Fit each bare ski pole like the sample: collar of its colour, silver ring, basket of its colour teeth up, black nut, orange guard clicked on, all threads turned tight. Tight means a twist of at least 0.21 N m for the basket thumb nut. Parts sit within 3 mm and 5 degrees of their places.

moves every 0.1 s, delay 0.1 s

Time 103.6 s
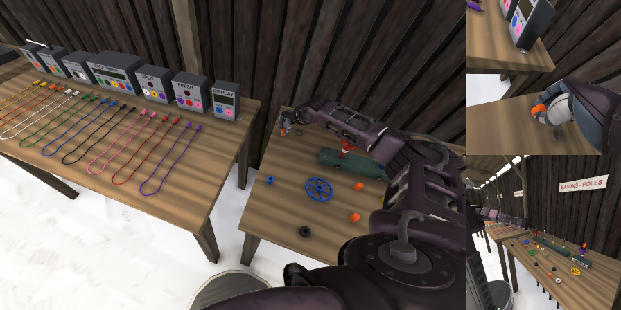C551 R552622382500600501472499596009t512528604i521549606m505550605r492533550l482534545e591568301

R535461475500494500500
R536462474499494500500
R537463473499494500500
R538464473500494500500t503514496r499501499
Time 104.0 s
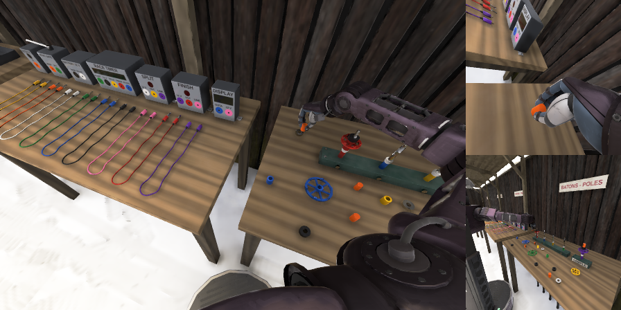C551 R564609374500600501465499594009t512528604i521549606m505550605r492534548l482535543e602556290

R539465473500494500500
R538468473499494500500
R536472474499494500500e508477472
R532478478499494500500e506486475
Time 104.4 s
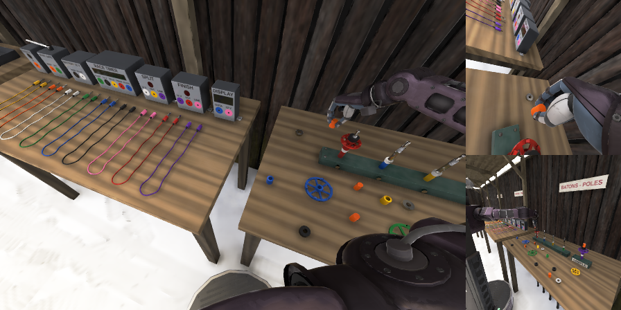C551 R582593361500600501456499590009t512527605i520548606m505550605r491535547l482535543e609541277

R527484481500494500500
R519494487500494500500
R511502491500494500500
R505503496
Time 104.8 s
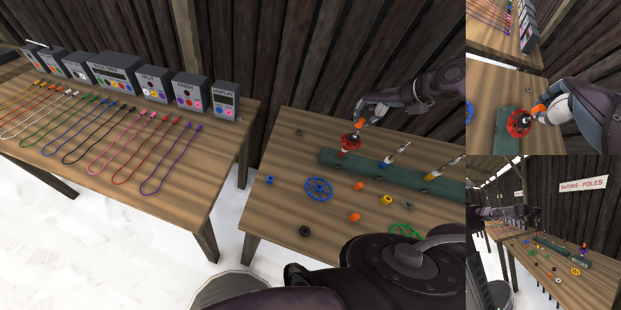C551 R593586354500600501450499586009t513527605i520548606m505550605r491535547l482535543e610536268

hold
hold
R498500500
hold
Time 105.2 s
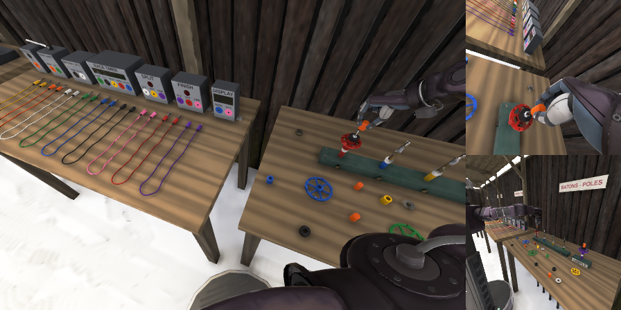C551 R595587352500600501446499584009t513528605i521549606m505549605r491535547l482535543e611536267

hold
Rt501515495m500494498r500501500
hold
hold
R498500500
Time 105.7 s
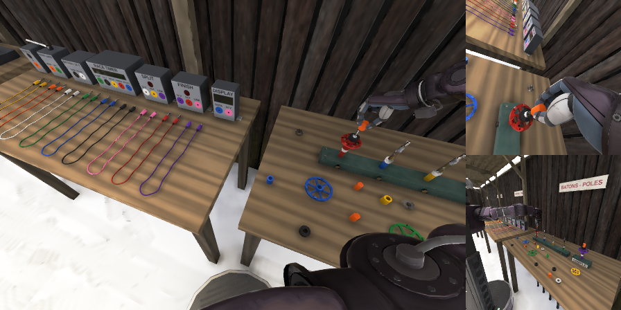C551 R595587352500600501446499584009t513528605i521549606m505550606r491536547l482535543e611536268

R497502501
R497504501
R498506500
R499506500
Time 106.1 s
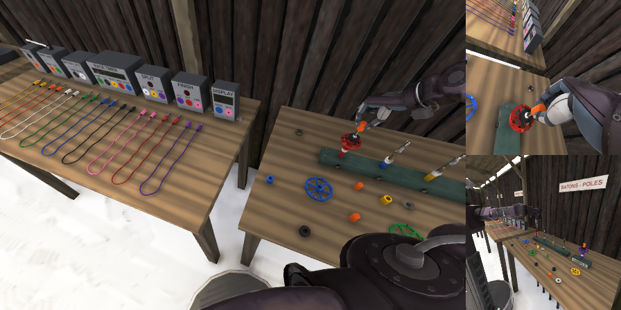C551 R595588352500600501446499584009t512528605i521549606m505550606r491536547l482535543e611536268

R499506500
R499505500
R499505500
R499505499
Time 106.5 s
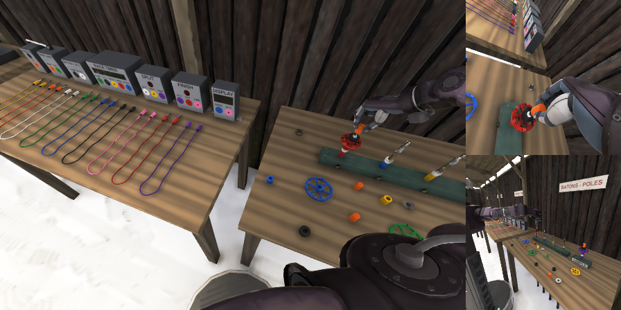C551 R595590353500600501446499584009t512528605i521549606m505550606r491536547l482535543e610537268

R499506499
R499506500
R498506500
R499505500
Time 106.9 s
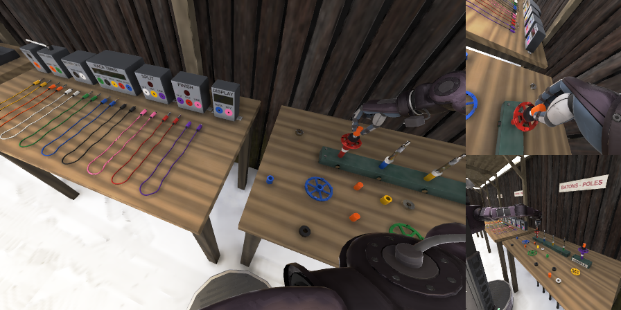C551 R595593352500600501446499584009t512528605i521549606m505550606r491536547l482535543e610537269

R499506500499499500500
R499499500499500500500
hold
hold
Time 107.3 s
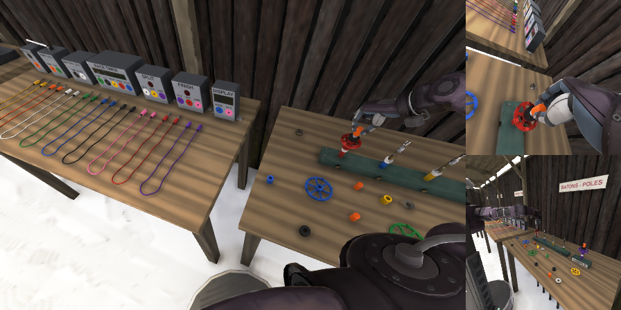C551 R595593353499600501446499584009t512528605i521548606m505550606r491536547l482535543e611537269

hold
hold
hold
Rt501507498i499495498m500497498
Rt500501500i500499500m500499500
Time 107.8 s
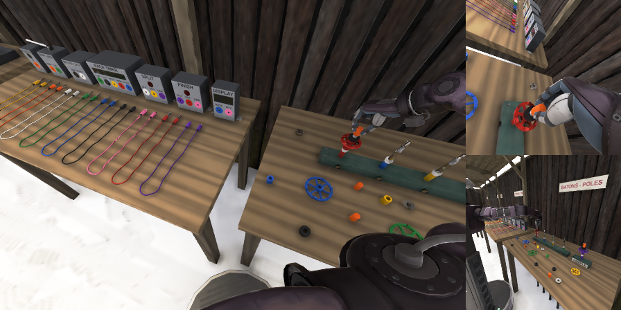C551 R595593352499600501446499584009t512528605i521548606m505550606r491536547l482535543e610537269

R499498500t500498500i500502500m500502500
R499496500t500496500i500505500m500504500
R499495500t500491499i500511499m500510499r500500501l500500501
R498494500i499511499m500510499r500497503l501498502
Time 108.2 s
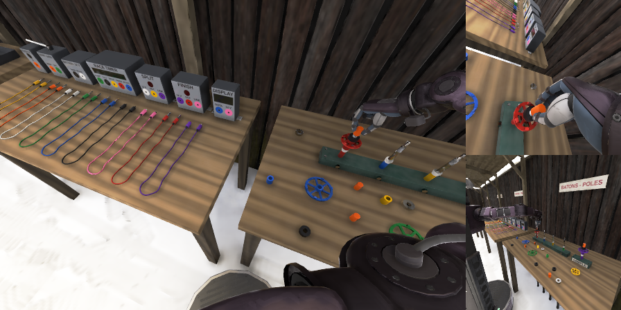C551 R595593352499600500446499584012t512526605i521550606m505551606r491536547l482535543e610537269

R498493500500499500500t500496500i499506500m501506500r500498505l500498504
R499493500m501501500r500499503l500499503
R499494500i500499500r500500502l500500502
R498494501t501501500i500499500r500500502l500501503
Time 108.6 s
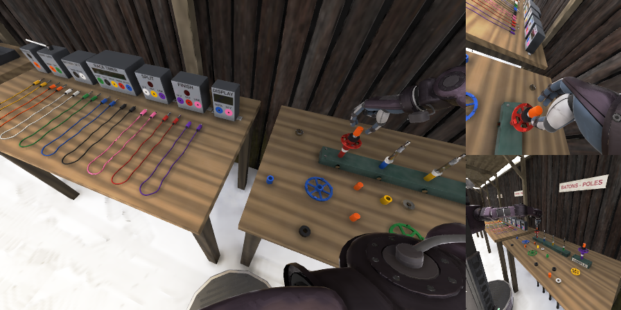C551 R595590352499600500445499584029t512519605i520560606m505560605r492534551l482533546e610537269

R497495503m500499500
R496497504
R495499505r500500502
R495500505
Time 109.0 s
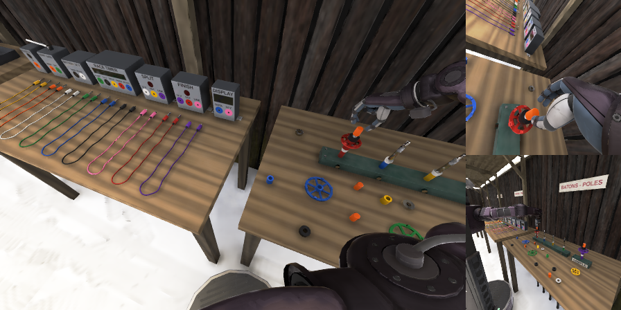C551 R594588354499600500445499584027t513519605i520559606m506559605r492534553l481534549e610537269

R496500505r500500502
R497500505
R497502504
R497504503
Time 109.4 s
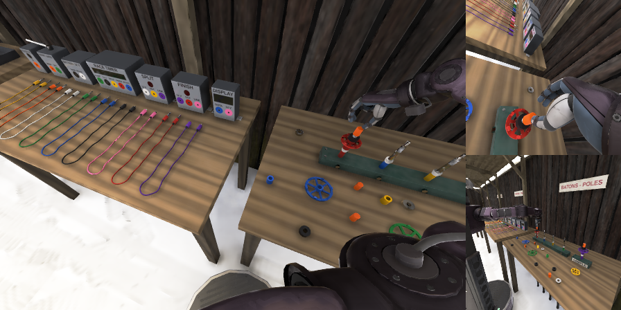C551 R593588356499600500445499584027t513520605i520559606m505559605r492534555l482534549e610539271

R497505501
R498506500
R499508500t500501500
R499510501t500502500
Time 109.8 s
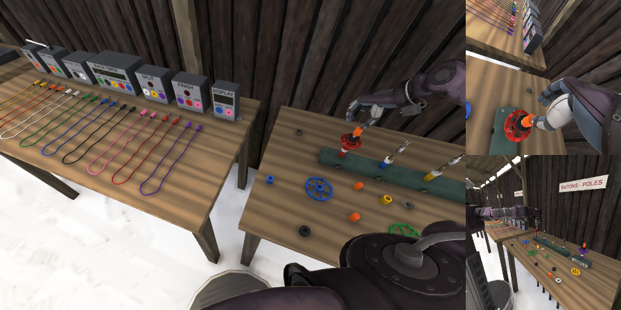C551 R593589357499600501445499584028t513519605i520559606m505559605r492534555l482534549e610539273

R499513502
R499515502
R499517502t500502500
R500502503500500500500
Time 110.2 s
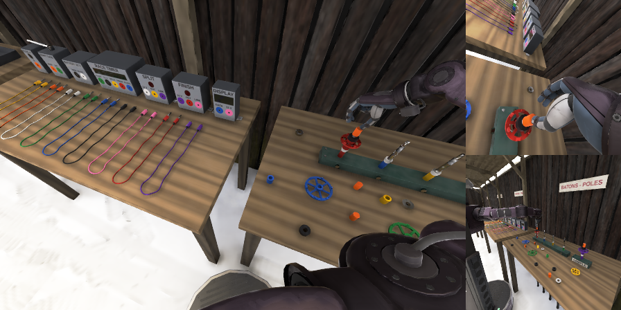C551 R593590357500600501446499584026t512520604i520559606m505559605r492534555l482534549e610540274

R499502503
Rt500500501
hold
hold
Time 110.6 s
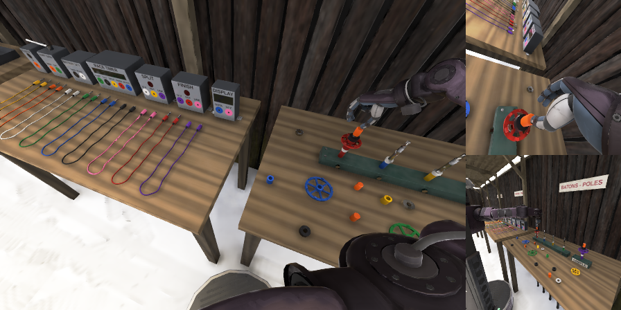C551 R593589357500600500446500584027t514519604i520559606m505559605r492534555l482534549e610539273

hold
R498502500t500499500i500502500m500502500
R497501500t500494500i500506500m500507500
R492499498t500493500
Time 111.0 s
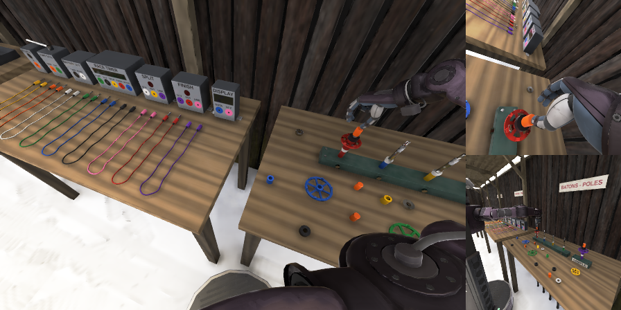C551 R593589357500600500446500584027t512520605i520560606m506559605r492534555l482534549e610539273

R485498494t500492500
R475501489t501494500
R465508486t501499500
R459515484
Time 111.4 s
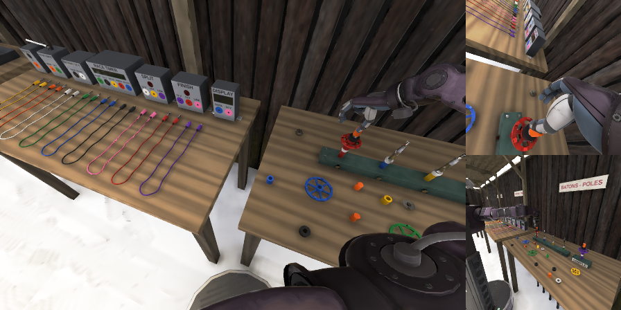C551 R587589354500600501446500584040t512512605i520565606m506565605r492534555l482534549e610538271

R455521482
R455523482t500501500
R455524482
R454525482
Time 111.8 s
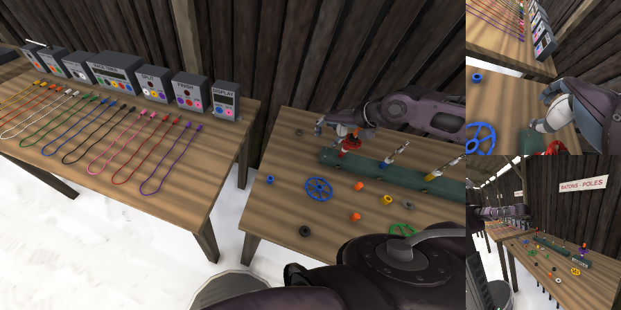C551 R570597348500600501446500584040t513513605i520565606m506565605r492534555l482534549e610536270

R455526482
R457527483
R458527483
R460526484
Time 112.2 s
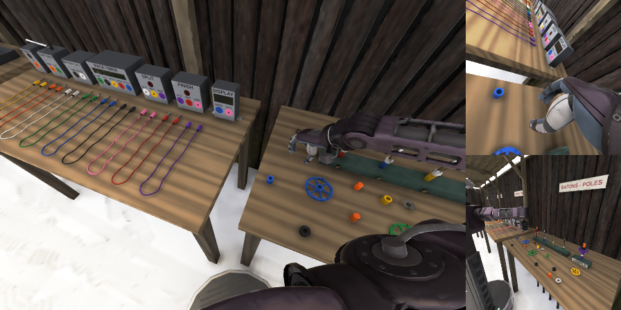C551 R550609340500600501446499584039t513513605i520565606m506565605r492534555l482534549e609542276

R463525486
R469522488
R476519490
R483514493
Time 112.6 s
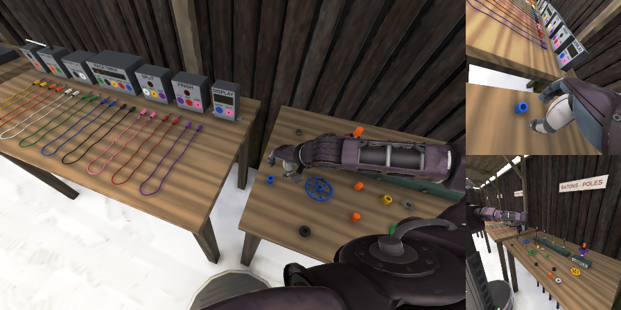C551 R536619334500600501446499584039t513513605i520565606m506565605r492534555l482534549e606553284

R488511495
R494506498
hold
hold
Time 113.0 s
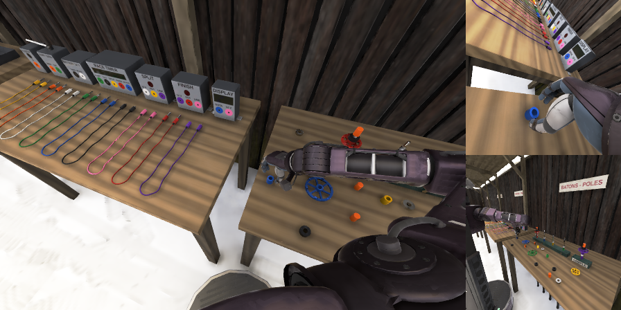C551 R532623333500600501446499584039t513513605i520565606m506565605r492534555l482534549e603559287

hold
R499500499
R499501499t500505500i500494500m500495500l501499501
R499507500
R500513500t500505500i500494500m500495500
R500515499t500505500i500494500m500495500
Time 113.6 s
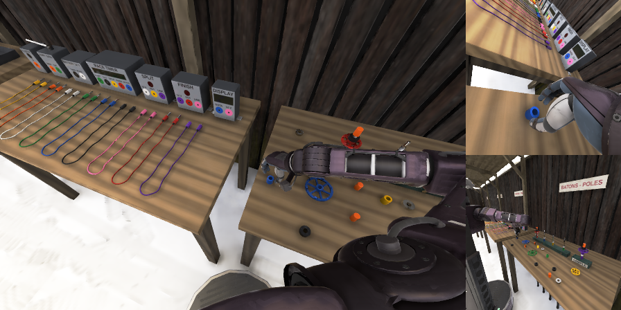C551 R532624333500600501446499584033t513516605i520561606m506562605r492534555l482533550e603559288

R499513499t500505500i500494500m500495500
Rt500505500i500494500m500495500
R499503499t500505500i500494500m500495500
Rt500505500i500494500m500495500
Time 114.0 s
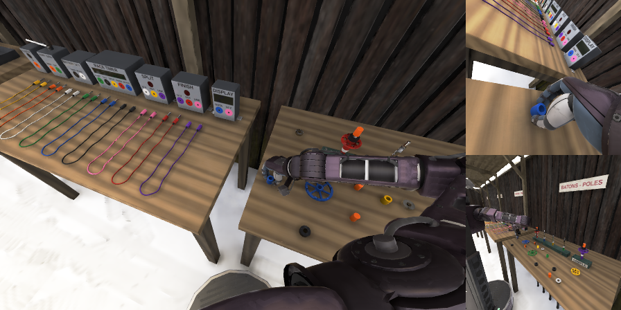C551 R532629333500600501446499584021t513522605i520554606m505556605r492534555l482533550e602562288

Rt500505500i500493500m500495500
Rt500504499i499497499m500499499
Rt500510497i499496498m500497498r500500499l500500499
Rt501517494i498494497m499494497r500500497l500500498
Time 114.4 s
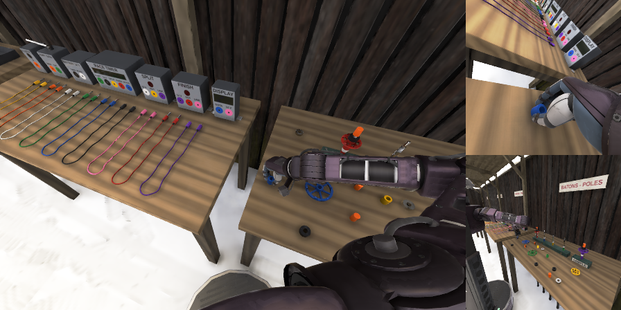C551 R532629333500600501446499584016t513523605i521550606m506553606r492534555l482533550e603562288

Rt502518494i499492497m499493497
R499499500i498491497m499491497l501500498
Rr500500498l501500498
Ri498491497r500500498
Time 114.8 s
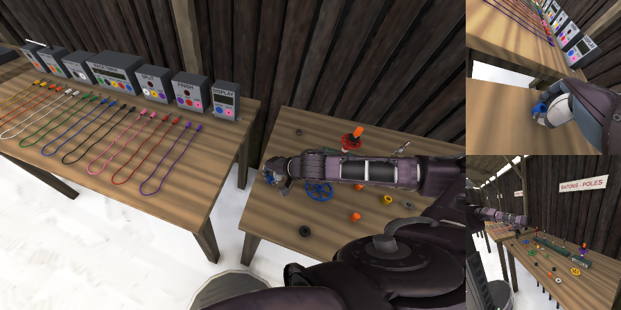C551 R532629333500600501446499584013t513526604i520550606m505554605r492533553l482533548e603562288

Rt501516495r500500498l500500498
R500498500
R504491500500501500500t500516495r500500498l500500498
R510483501
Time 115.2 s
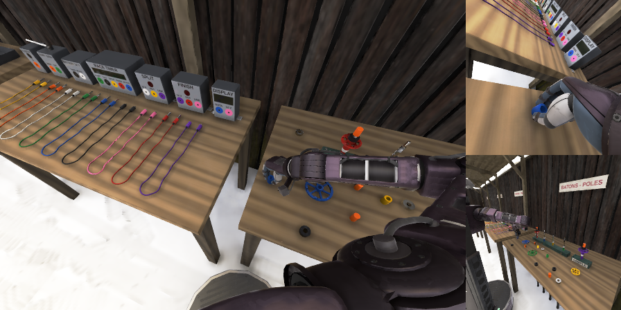C551 R532629333500600501446499584013t513526604i520550606m504553605r492533551l482533546e603561288

R522476501500502500500
R533472502500502500500r500501498l500501499
R541471503500502500500
R545472504500502500500
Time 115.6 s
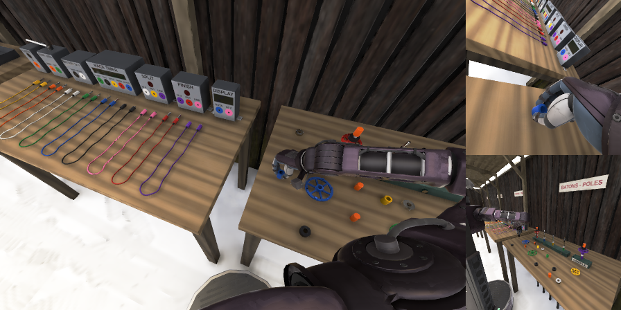C551 R539622333500600501447499585013t513526604i520549605m504553605r492533549l482533545e607551282

R547473504499502500500e507459470
R548475504499503500500e503462472
R549476504r500501499l500501499e499463476
R549476505500502500500e497466479
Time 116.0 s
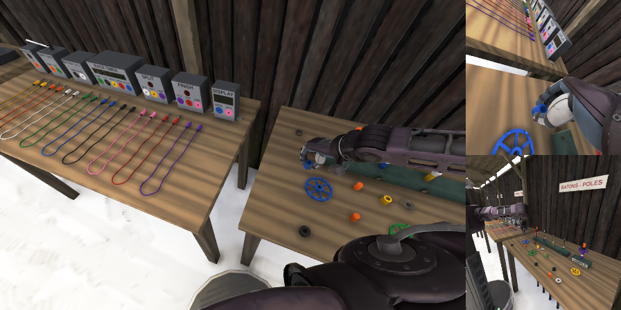C551 R557611335499600500450500586013t513526604i520549605m504553605r492534548l482534544e610534270

R550476506500502499500e498479480
R550477505500503499500e502495477
R549478504500502500500r499501500e505507477
R549479504500502500500
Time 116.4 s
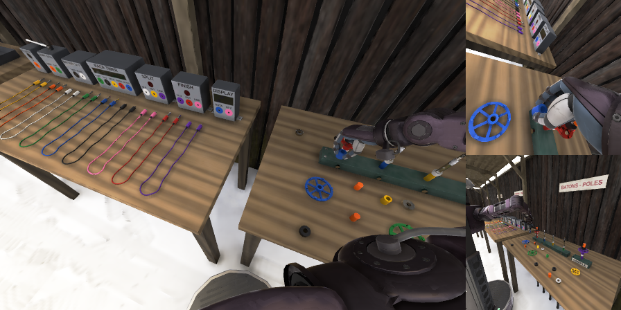C551 R582599337500600500454500589013t513526604i520549605m504553605r492535547l482535543e609524261

R549480504
R550481504499502500500
R547482504500502500500
R543485504500502499500
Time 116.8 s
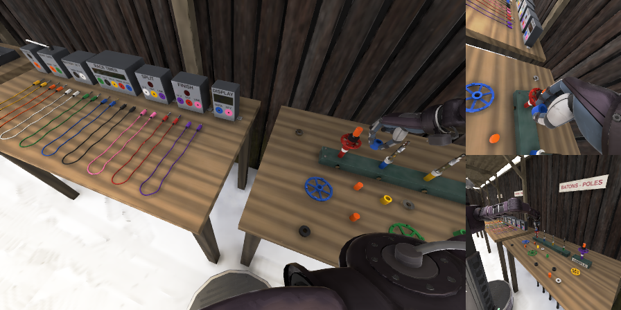C551 R603591338499600500456500590013t513526604i520549605m504553605r491536547l482535543e611529255

R537488504500502499500
R531491504499502499500
R523495503500502500500
R515499502500502500500
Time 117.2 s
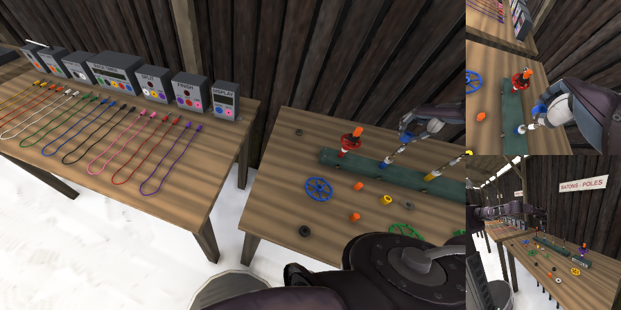C551 R619586340499600500459500591013t513526604i520549605m504553605r491536547l482535543e611532257

R508500500500502499500
hold
hold
hold
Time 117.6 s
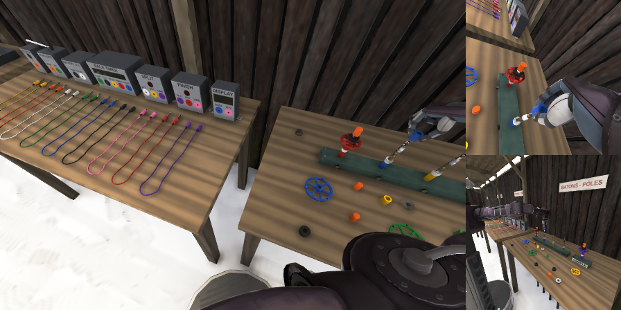C551 R624586340500600500461500592013t513526604i520549605m504553605r491536547l482535543e611533258

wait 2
R498500501
hold
R498500501
Rt499516495
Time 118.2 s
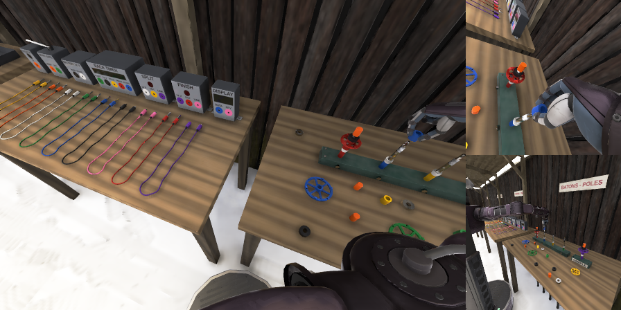C551 R624586340500600500461500592013t513526604i520549605m504553605r491536547l482535543e611533258

hold
hold
hold
hold
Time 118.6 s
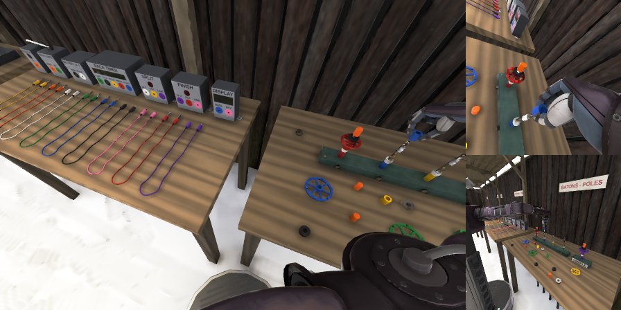C551 R624586340500600500461500592013t511526604i520549605m504553605r491536547l482535543e611533258

hold
R499501500
R499503500t502516495m501491496
R499505500
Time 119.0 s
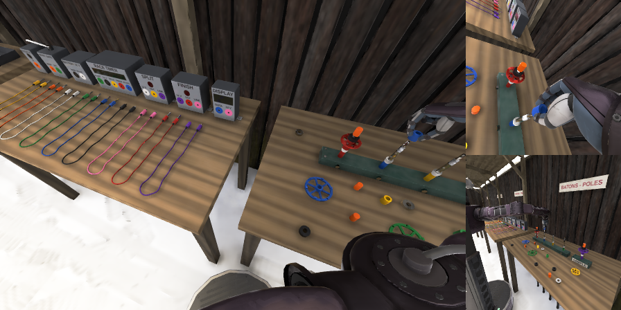C551 R624586340500600500461500592013t511526604i520549605m505553605r491536547l482535543e611533258

R499505500
R498505500
R498505500
R499506500
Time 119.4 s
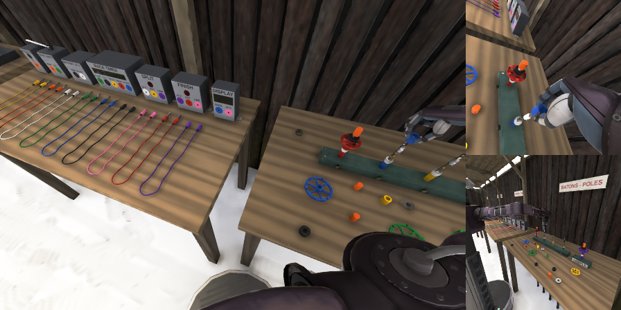C551 R624589340500600500461500592013t511525604i520549605m506553605r491536547l482535543e611534259

R499506500
R499505500
R498505500t503516495m499491496
R498506500
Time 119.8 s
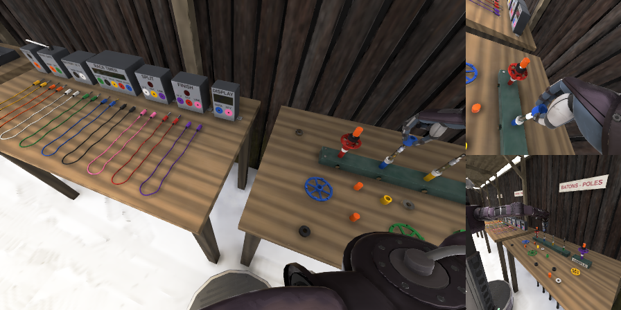C551 R624591340500600500461500592013t511525604i520549605m506553605r491536547l482535543e612535259

R499506500
R499505500
R499505500
R498505500
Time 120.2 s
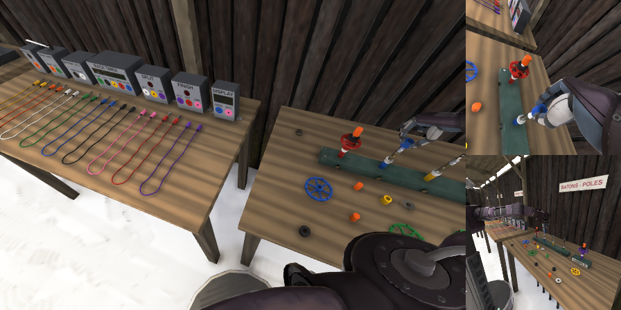C551 R624594340500600500461500592013t513525605i520549605m506553605r491536547l482535543e612535259

R498505500
R499506500
R499506500
R499506500
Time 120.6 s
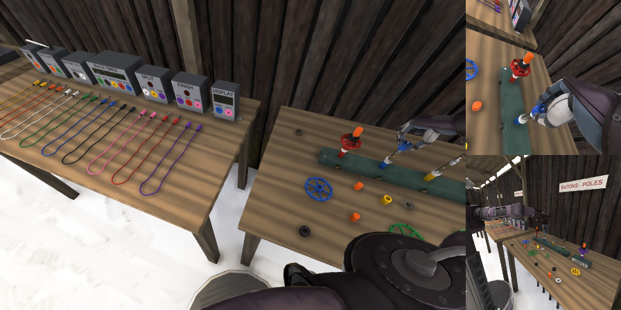C551 R624596340500600500461500592013t513525605i520549605m506553605r491536547l482535543e612536260

R498505500
R498505500
R498505500
R499505500
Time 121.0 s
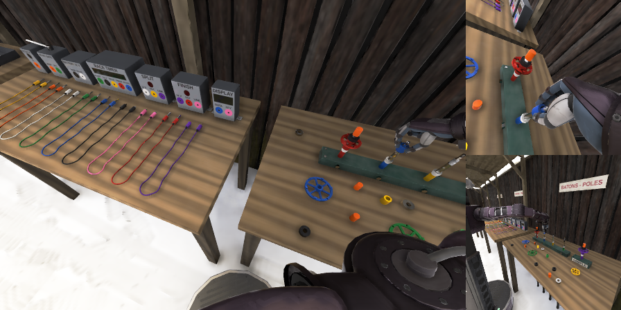C551 R624599340500600500461500592013t513525605i520549605m506553605r491536547l482535543e612537260

R499505500
R499506500
R498506500
R498505500
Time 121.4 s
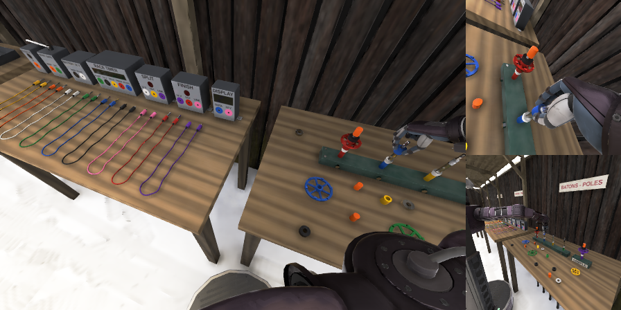C551 R624601340500600500461500592013t513525605i520549605m506553605r491536547l482535543e612538261

R498505500
R499506500
R498506500
R498505500
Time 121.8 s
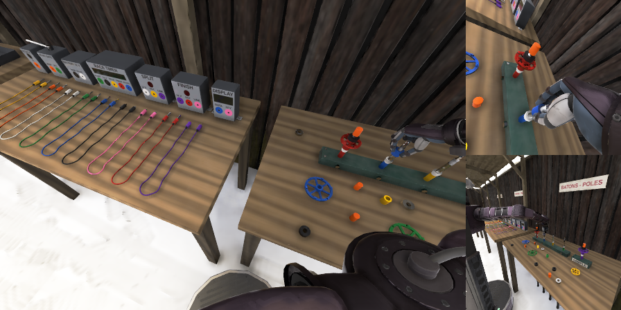C551 R624604340500600500461500592013t513525605i520549605m506553605r491536547l482535543e612538261

R498505500
R498506500
R498505500t503517494
R499505500
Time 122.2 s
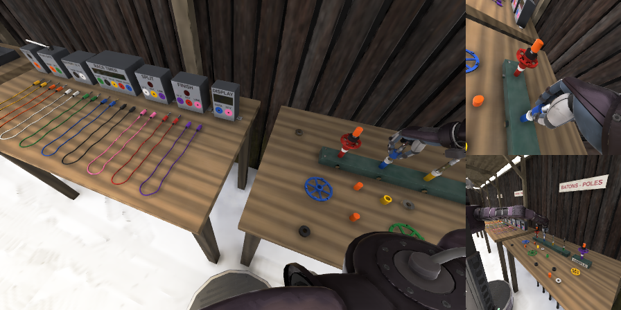C551 R624606340500600500461500592013t513525605i520549605m506553605r491536547l482535543e612539262

R499505500
R498506500
R498506499
R498506499
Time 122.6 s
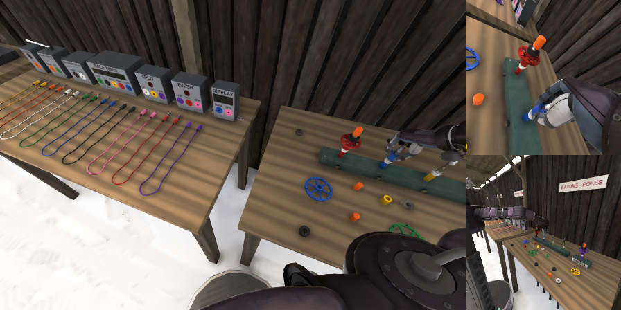C551 R624608340500600500461500592013t513525604i520549605m506553605r491536547l482535543e612540263

R498505500
R498505500
R498505500
R499499500
